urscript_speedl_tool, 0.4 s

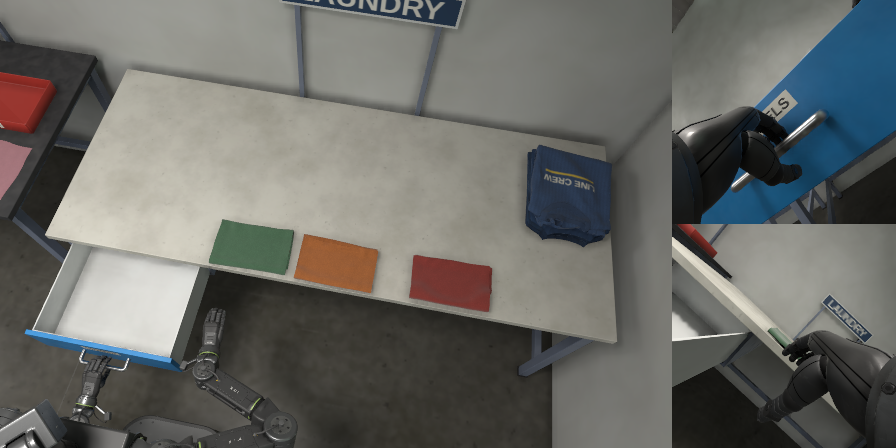R -366 1664 471, 1 82 58, 1 -58 82, 74, tips 12 -4 105, 18 83 106, 3 83 105, -11 83 102, -23 83 88. L -741 1800 365, 15 57 81, -11 82 -56, 34, tips 13 -16 104, 18 -63 106, 4 -63 106, -10 -64 102, -23 -65 92. Base. Camera 2467, 2 89 45, 100 -2 0

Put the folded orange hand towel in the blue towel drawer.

speedl(in_tool([0.000, 0.000, 0.000, 0.00, 0.00, 0.00]), a=5) # right
rq_move(21) # right
set_thumb([0.000, 0.000, 0.000]) # right
set_index([0.000, 0.000, 0.000]) # right
set_middle([0.000, 0.000, 0.000]) # right
set_ring([0.000, 0.000, 0.000]) # right
set_little([0.000, 0.000, 0.000]) # right
speedl(in_tool([0.001, 0.000, -0.010, 0.00, 0.00, 0.00]), a=5) # left
rq_move(116) # left
set_thumb([0.000, 0.004, 0.000]) # left
set_index([0.000, -0.005, 0.000]) # left
set_middle([0.000, -0.007, 0.000]) # left
set_ring([0.000, -0.004, 0.000]) # left
set_little([0.000, -0.005, 0.000]) # left
set_base([0.000, 0.000, 0.000])
